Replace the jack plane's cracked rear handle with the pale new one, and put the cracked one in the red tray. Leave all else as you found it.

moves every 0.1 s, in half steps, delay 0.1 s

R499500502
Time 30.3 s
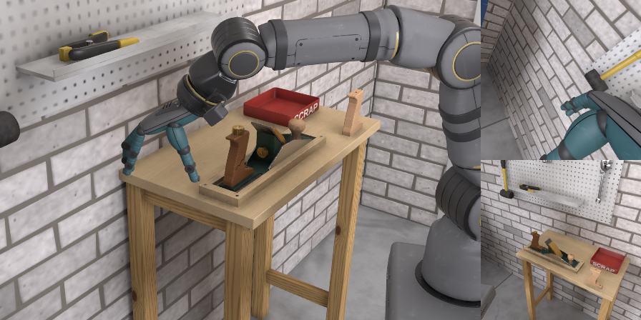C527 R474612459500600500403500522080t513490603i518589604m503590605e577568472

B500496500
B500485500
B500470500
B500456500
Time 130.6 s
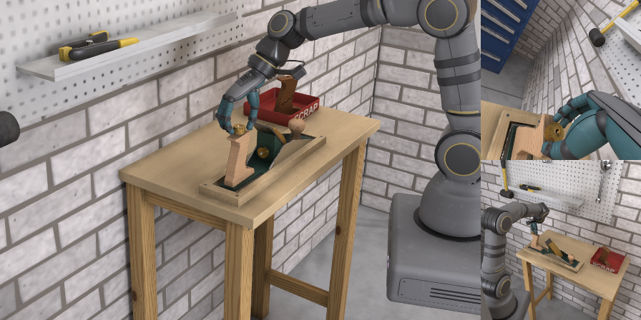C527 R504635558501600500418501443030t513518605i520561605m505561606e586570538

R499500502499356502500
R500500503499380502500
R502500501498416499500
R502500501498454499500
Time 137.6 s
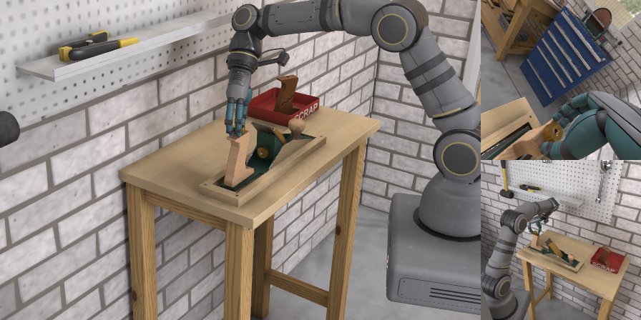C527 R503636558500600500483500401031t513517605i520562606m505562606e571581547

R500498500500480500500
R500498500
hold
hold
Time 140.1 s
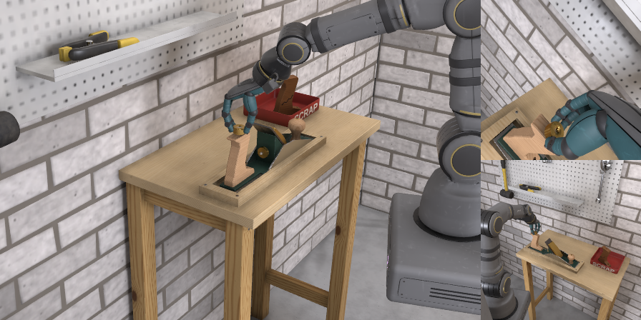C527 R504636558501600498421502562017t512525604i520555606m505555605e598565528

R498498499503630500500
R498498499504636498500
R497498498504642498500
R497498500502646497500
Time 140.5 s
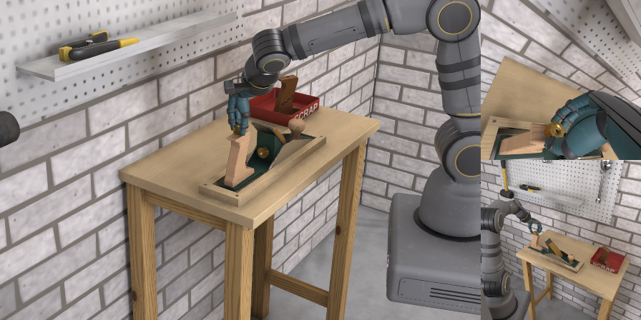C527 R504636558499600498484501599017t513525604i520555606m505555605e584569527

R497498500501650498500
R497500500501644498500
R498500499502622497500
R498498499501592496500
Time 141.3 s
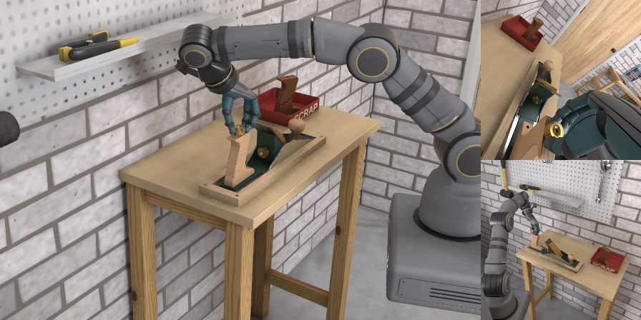C527 R503636558500600500584500554017t513525604i520555606m505555605e560587529

hold
R500498500500494500500t502508498i499494499m500495499
R500498500500484500500t500502500i500499500m500499500
R500498500500460500500t500499500i500501500m500501500e527474497
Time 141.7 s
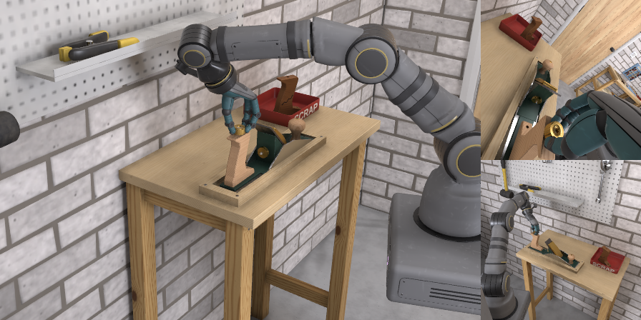C527 R503636558500600500584500555018t513524604i520555606m505555606e561586529

R500500500500434500500t500499500i500501500m500501500
R500500500500400500500t500498500i500502500m500502500
R500498500500372500500t500497500i500502500m500502500
R500498500500354500500t500494499i500505499m500505499
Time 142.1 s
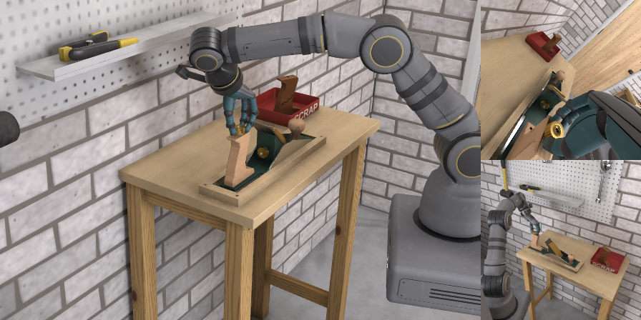C527 R503636558500600500555500584022t513522605i521558606m505557606e571577527

R503498500500348500500t500495500i499504499
R502498501500348500500t500497500i499502500
R502498501500350500500m500501500
R500498503499364502500
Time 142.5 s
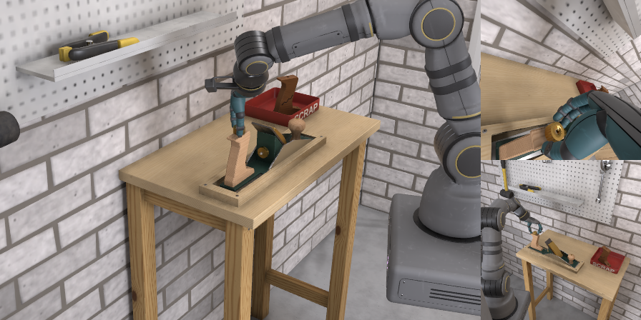C527 R503636558501600499470501595031t513517604i520562605m505562605e591567527

R500498503499378502500
R499498504500392503500
R498498503500398503500
R496498505500402503500
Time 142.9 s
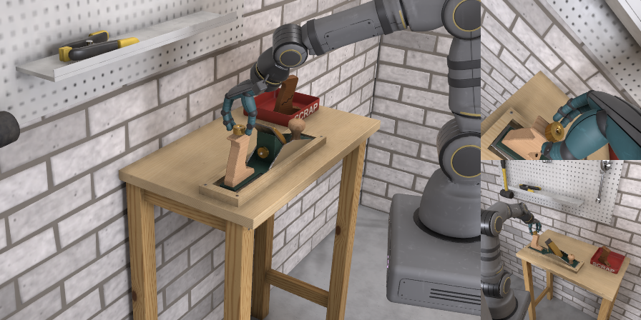C527 R504636557501600499415501553031t513517604i520561606m505562605e600566528

R496498505502404501500
R498498503500396503500
R499500502499384502500
R497500500499372502500
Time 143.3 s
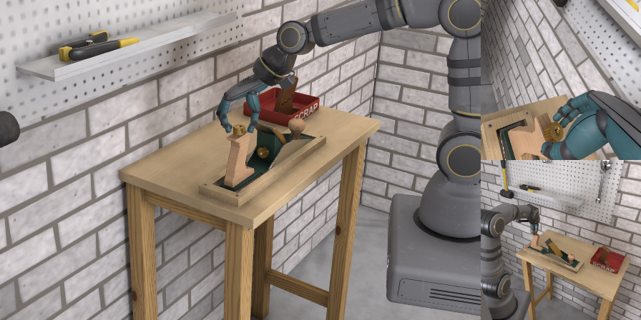C527 R504636558501600500400501498031t513517604i520561606m505562605e596566531

R497500500499360502500
R497500500498352503500
R499500502499346502500
R500500503499356502500
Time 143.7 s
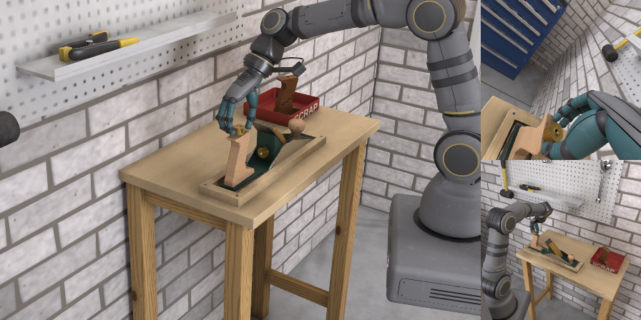C527 R503636558500600500432501426031t513517604i520561606m505562605e582573542

R502502501497380500500
R502500501498416499500
R500500500498454499500
R500500500500480500500
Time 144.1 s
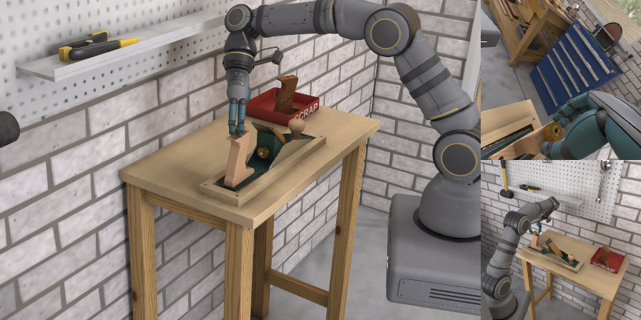C527 R503636558500600500492500400031t513517604i520561606m505562605e570583548

hold
hold
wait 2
R500498500500502500500t500503500i500496500m500498500
Rt500508500i500494500m500492500
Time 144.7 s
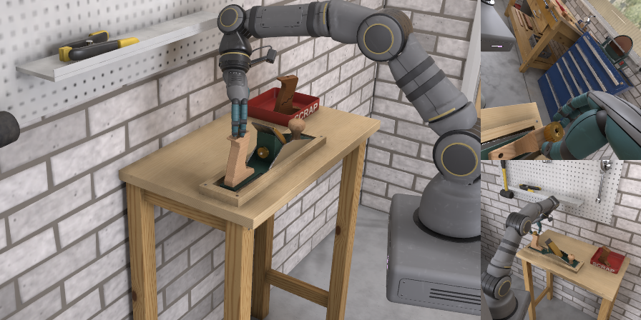C527 R503636558500600500497500400030t513518605i520560606m505561605e570583549

R500498500500506500500t500510500i500493500m500489500
R500500500500508500500t500505500i500493500m500495500
R500500500500518500500t500500499i500498500m500498500
R502500501500530500500t500506498i500496498m500498498
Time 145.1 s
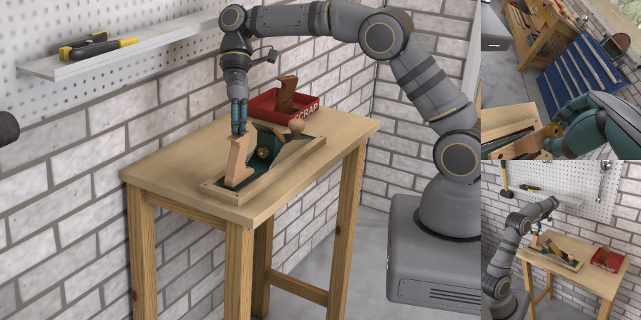C527 R503636558500600500493500400020t513522605i520555606m505554606e571582548

R500500503500552500500t501512497i499494498m500496498
R502498501500576500500t502515496i499493498m500494498
R502498501500604500500m500494498
R503498500500626500500t503514496i499492498
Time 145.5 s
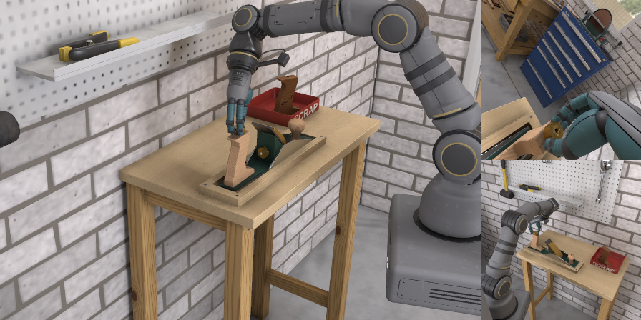C527 R503636558500600500455500411018t512523604i520554606m505554605e579575544

R503498500500636500500
R501498498500636500500
R501498498500632500500
R501498498500624500500
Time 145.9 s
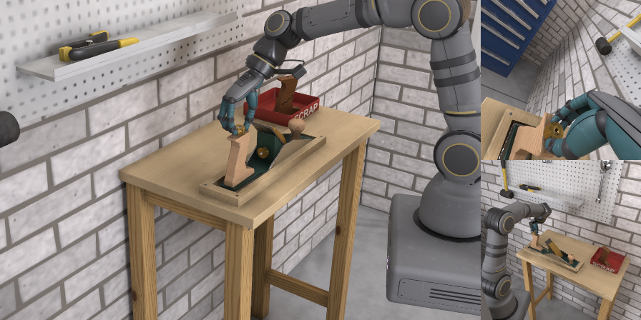C527 R504636558501600500405501469017t511524604i521554606m505554605e593567534

R501498498500614500500
R500498497500602500500t505513496m500493497
R500498497502596501500
R498498496502594501500
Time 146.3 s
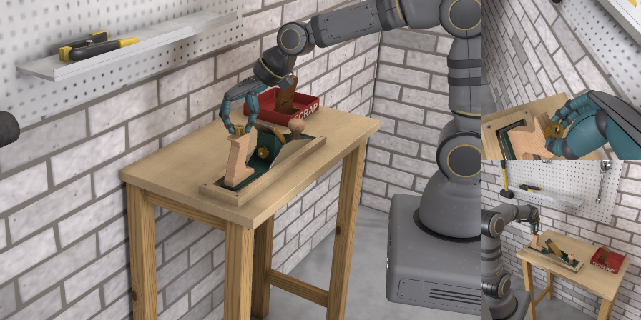C527 R504636558501600499405501531017t512524604i521555606m505554605e600566529

R498498496502598501500
R498498496502608501500
R497498498503618500500
R497498498503630500500t505512497i498490497
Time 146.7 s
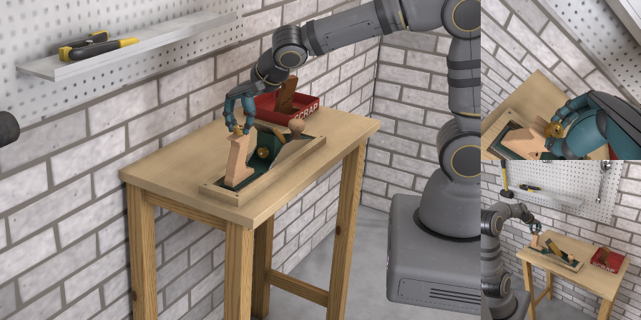C527 R504636558500600498439502580017t512525604i521555606m505555605e596566528

R497498498503636500500
R497498498503642500500
R497498498501646498500
R497498498501650498500
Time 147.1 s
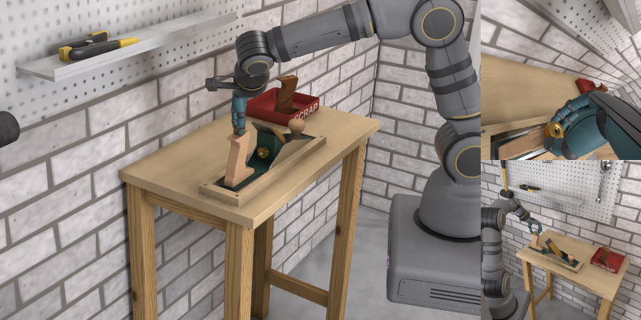C527 R504636558499600499516501599018t513524604i521554606m506554605e579572527

R497500498502644497500
R496500499502622497500
R496500499500592497500
R497498500500554497500
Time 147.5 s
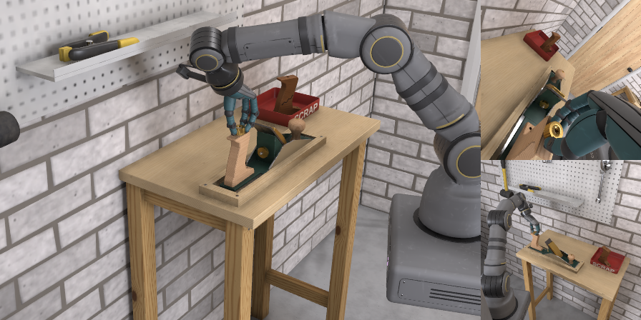C527 R504636558499600500578500562017t513524604i521554606m506554605e562585529

hold
hold
hold
R497498500500494500500i498492497m499495498
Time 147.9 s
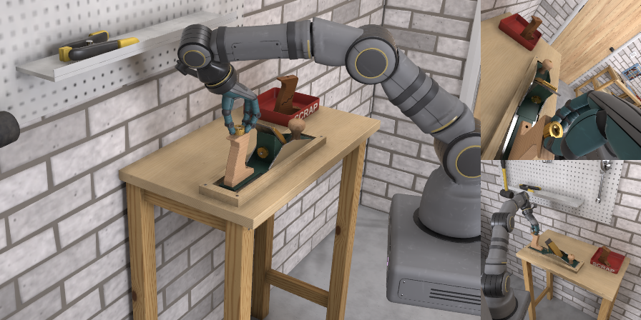C527 R504636558500600500585500553017t513524604i521555606m506554605e560587530

R498498499500482500500t502506499i499496499m500498499
R498498499500458500500t500499500i501500500m501500500
R500498500500434500500i500501500m501501500
R500498500500400500500t499498500i500501500m500501500
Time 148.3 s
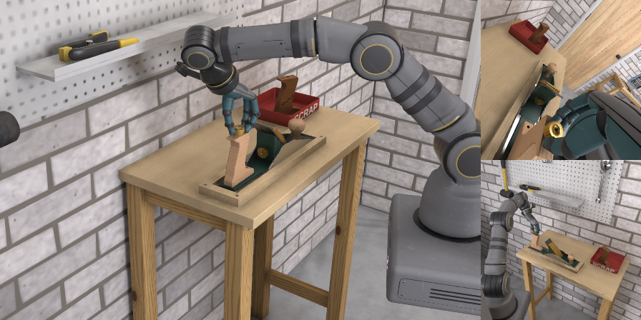C527 R503636558500600500573500568020t514523605i521556606m506555605e564583528

R500498500500372500500t500497500i500502500m500502500
R501498498500354500500t500496500i500503500m500504500
R502498501500348500500t500496500i499505500m500505500
R502498501500346500500i499503500
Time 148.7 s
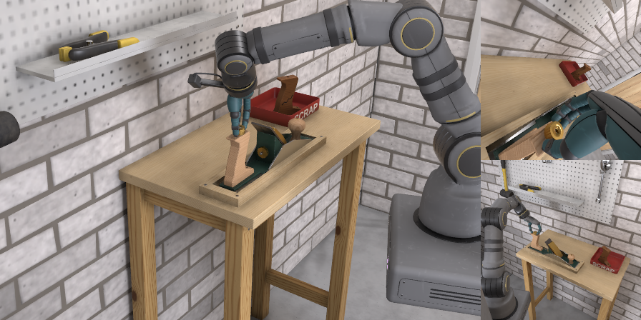C527 R503636558500600499504501600027t513519605i521560606m506559605e581571527

R502498501500348500500t499498500i499502499m500502500
R499498502500362503500i500500499
R499498502500380503500
R498498503499392502500
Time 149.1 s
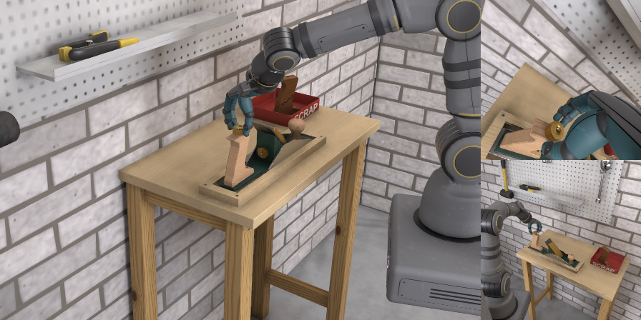C527 R504636557501600499429501570031t513518605i520561605m506561605e598566527

R499500504500400500500
R498498506502402501500
R499500504500404503500
R498500503500394503500
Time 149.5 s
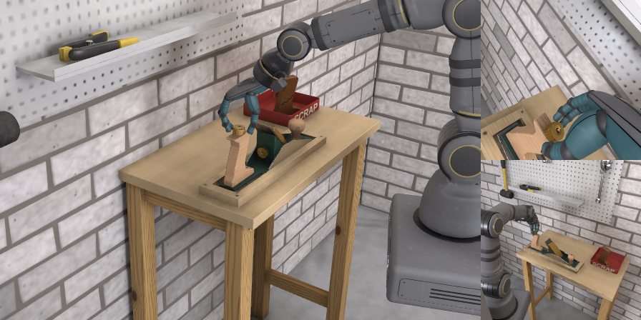C527 R504636558501600500402501521031t513517605i520561605m506561605e599566529

R497500500499384502500
R497498500499372502500
R497498500498360503500
R499500502498352503500
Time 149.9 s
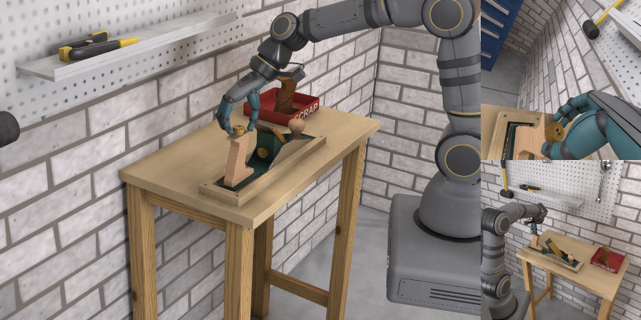C527 R504636558501600500412501452031t513517605i520561605m506561605e590568535

R499500502498346503500
R499502502499356502500
R499502502500380500500
R502500501498416499500
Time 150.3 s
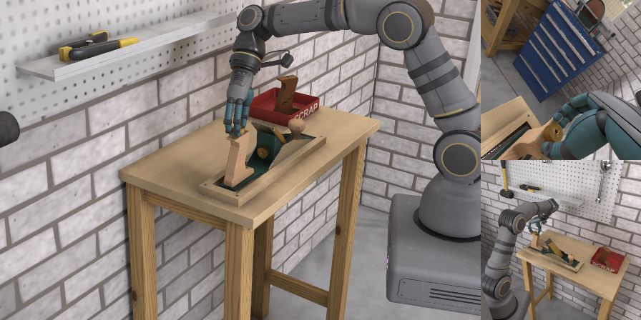C527 R503636558500600500477500403031t513517605i520561605m506561605e574579546

R500500500498454499500
hold
R500500500500494500500
hold
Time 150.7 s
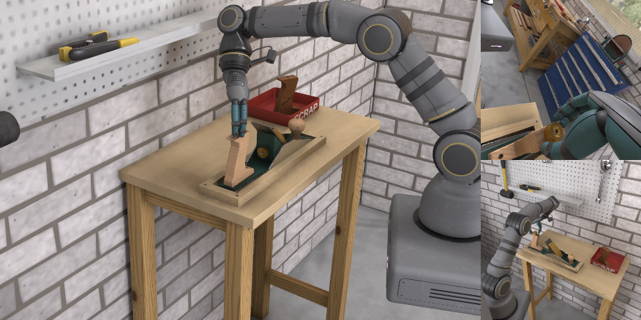C527 R503636558500600499497499400031t513517605i520561605m506561605e570583548

hold
R500498500500502500500t500503500i500499500m500497500
Rt500508500i500493500m500492500
R502498501500506500500t500506500m500494500
R500500503500508500500t500505499i500498500m500498499
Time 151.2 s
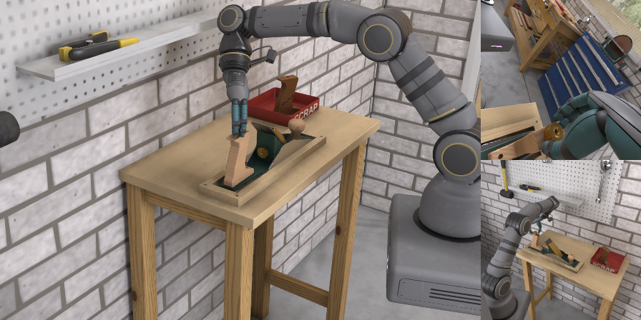C527 R503636558500600499497499400023t513521605i520558605m506557606e570583548

R500500500500518500500t501508497i499499499m499498498
R500500500500530500500t501512497i499497499m499496498
R500498500500552500500t501511497
R501498498500576500500t501511497i500496499m500495498
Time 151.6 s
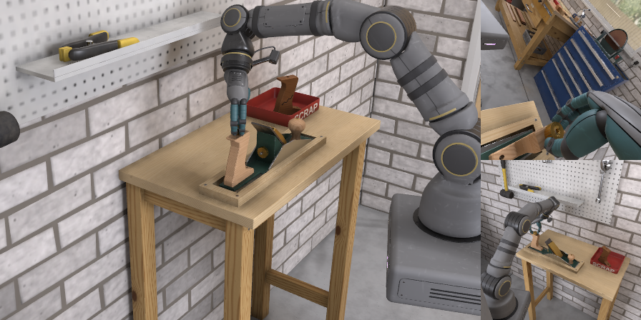C527 R503636558500600500485500401019t512524604i520556605m505556604e573580547

R501498498500604500500t502512497i499495499m500494498
R501498498500626500500
R501498498500636500500m500495499
R501498498500636500500
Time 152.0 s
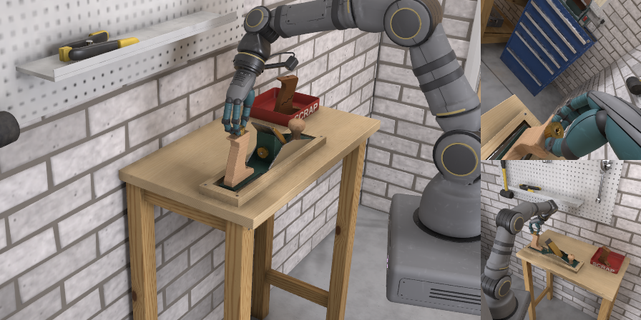C527 R503636558500600500431500427018t512524604i520555605m505555604e586570539

R500498500500632500500
R500498500500624500500
R500498500500614500500
R498498499502602501500
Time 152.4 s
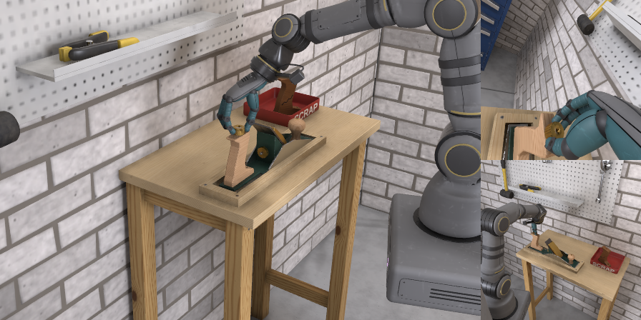C527 R504636558501600499400501495018t512525604i520556605m505555605e598566530

R498498499502596501500
R498498499502594501500
R498498499502598501500
R498498499503608500500
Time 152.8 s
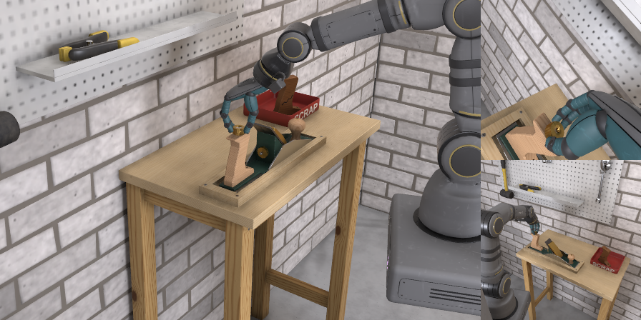C527 R504636558501600499413501549018t512525604i520556605m505556605e599566528

R497498500503620500500
R497498500503630500500
R497498500503638500500
R499500502503644500500
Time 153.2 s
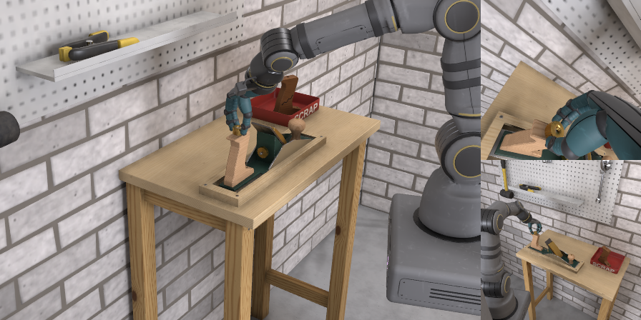C527 R504636558500600498464502593018t512526604i520556605m505556605e589568527

R499500502501648498500
R499500502502650497500
R500500500502642497500
R500500500502620497500
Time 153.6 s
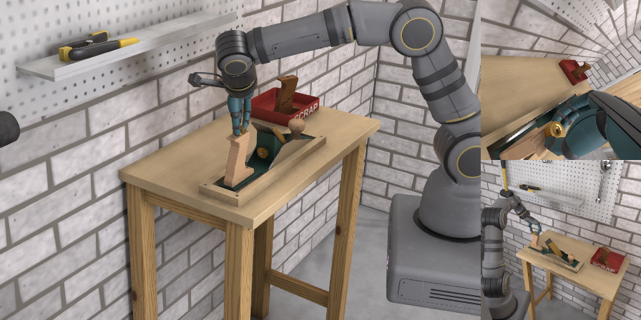C527 R503636558499600499547501588018t512525604i520556605m505555605e568579527

R500500500501590498500
R502500501500552500500
hold
hold
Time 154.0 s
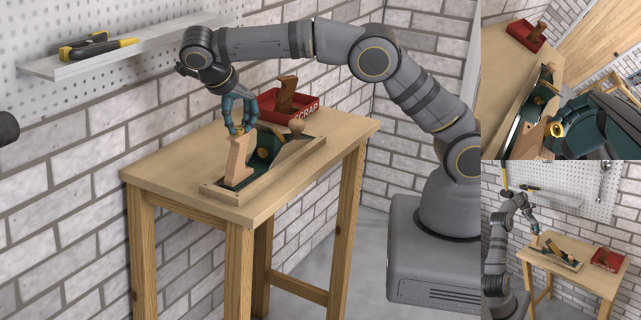C527 R503636558500600500584500555018t513525604i520556605m505555605e560587529

R502498501498502499500
hold
Rt500510497i499493498
hold
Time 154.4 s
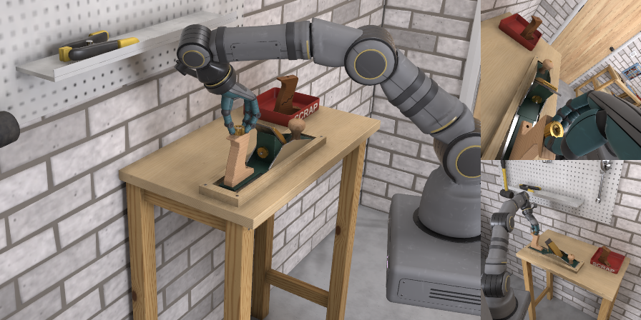C527 R503636558500600500585500553018t513525604i520556605m505555605e560588529

Rt500509497i499494498
R500498500500494500500t500504499i500498499m500498499
R500498500500486500500t501500500i500501500m500501500
R501498498500466500500t500499500i500502500
R501498498502444501500t500499500i500502500m500502500
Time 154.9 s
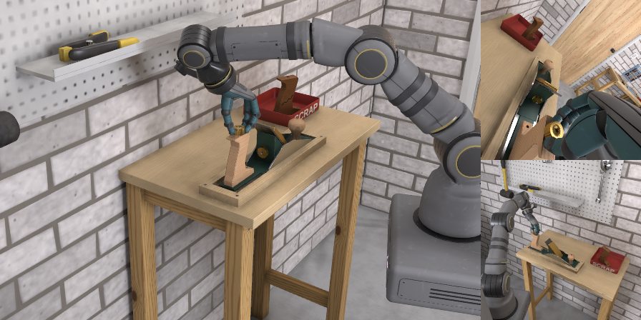C527 R503636558500600499582500557020t513523604i520557605m505556605e561586529

R503500500499410502500t500498500i500502500m500502500
R502500501499380502500t500497500i500503500m500504500
R502498501500360500500i500503500
R502498501502350501500t500497500i500502500
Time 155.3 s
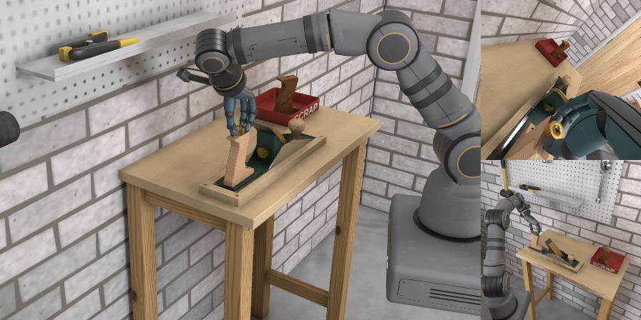C527 R503636558500600499542501591025t513521604i520560605m505559605e575575526

R500498500502348501500t500497500m500501500
R502498501500346500500
R502498501500358500500
R500498503499374502500
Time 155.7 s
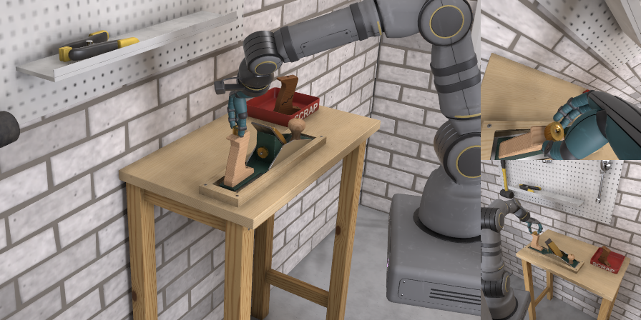C527 R504636558501600499456501590030t513518604i520561605m505561605e594567527

R498498503499390502500
R498498503500398503500
R496498505500402503500
R499498504500404503500
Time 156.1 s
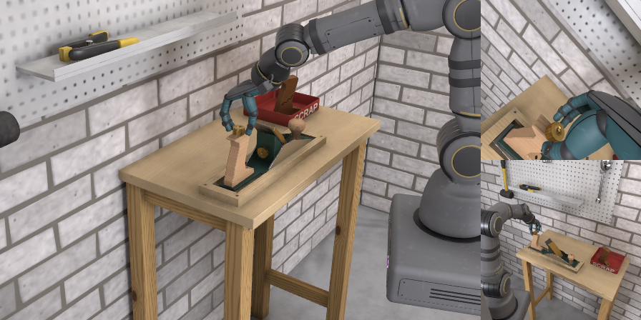C527 R504636557501600499410501544030t513518604i520561605m505561605e600566528

R498498503502398501500
R499500502499388502500
R497500500499376502500
R496500502498362503500
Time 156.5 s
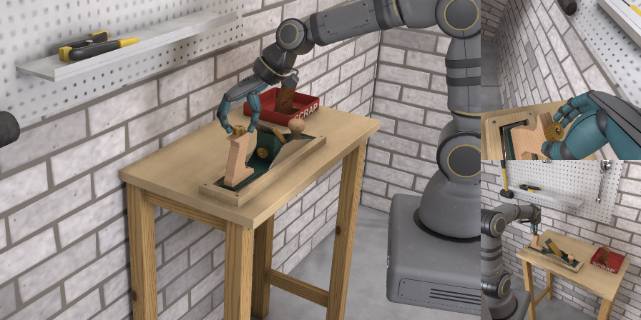C527 R504636558502600500401502486030t513518604i520561605m505561605e594567532

R497500500498352503500
R499500502498346503500
R500500503499352502500
R500500503499374502500
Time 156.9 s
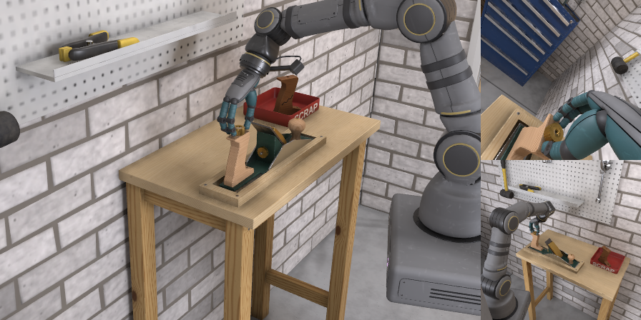C527 R503636558500600500445500416030t513518604i520561605m505561605e578575543

R500500500500404500500
R500500500498442499500
hold
hold
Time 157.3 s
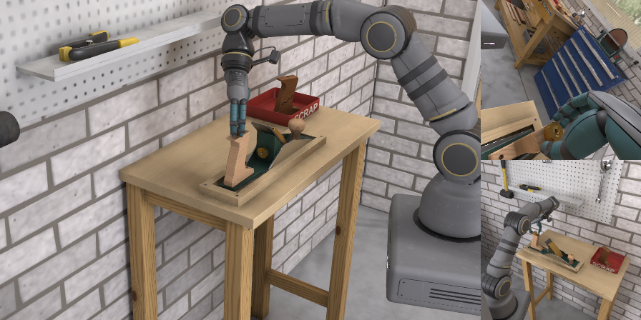C527 R503636558500600500496500400030t513518604i520561605m505561605e570583548

hold
Ri500501500
Rt500506500i500495500m500494500
R500500500500502500500t500510500i500489500m500490500
R502500501500506500500t500503500i500499500m500499500
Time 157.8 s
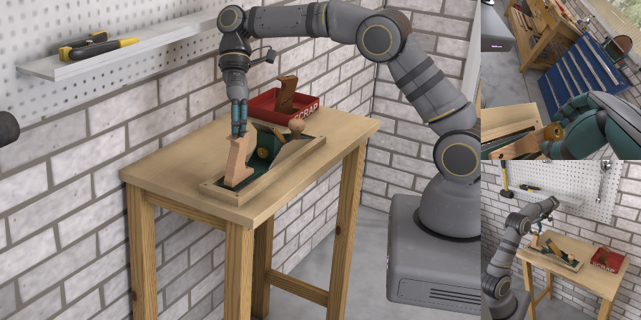C527 R503636558500600499497499400025t513521604i520559605m505558605e569583548

R502500501500510500500t500506499i500499500m500499499
R502500501500518500500t501511497i499499499m500497498
R500498500500528500500t501512497i499496499m500495498
R500498500500552500500t501512497i499495499m500493498
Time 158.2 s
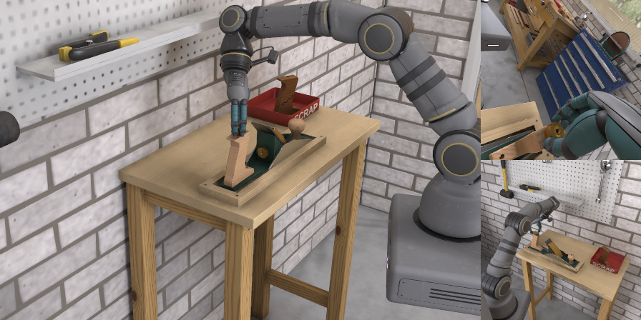C527 R503636558500600499490500400019t513524604i520556605m505556605e571582548

R501498498500574500500
R501498498502592501500t501512496
R501498498500598500500
R500498500500598500500
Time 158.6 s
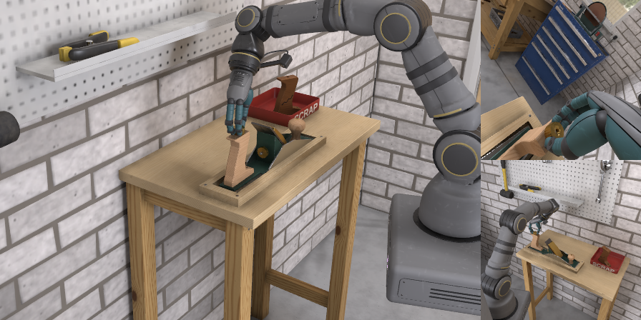C527 R504636558500600500450500413018t512524604i520555605m505555605e581574542

R500498500500598500500
R500498500500598500500
R500498500500598500500
R500498500500598500500
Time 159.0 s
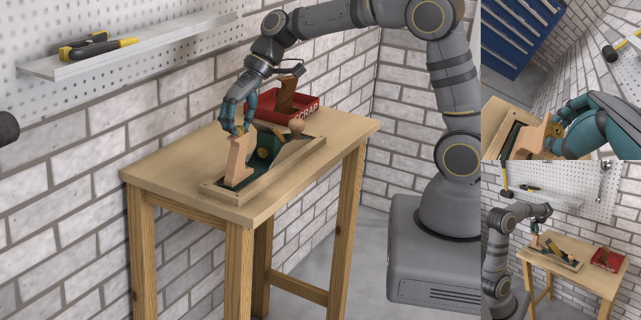C527 R504636558500600500411500455018t512524604i520555605m505555605e592568534

R500498500500598500500
R500498500502590501500t503512497
R500498500502578501500
R500498500502562501500
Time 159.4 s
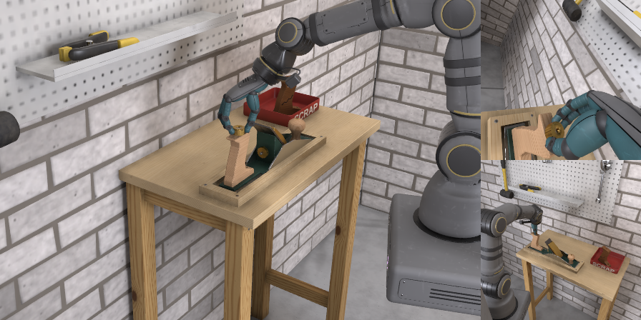C527 R504636558500600500400500508018t512525604i520556605m505556605e599566529

R500498500500548500500
R499498502500532500500
R499498502
hold
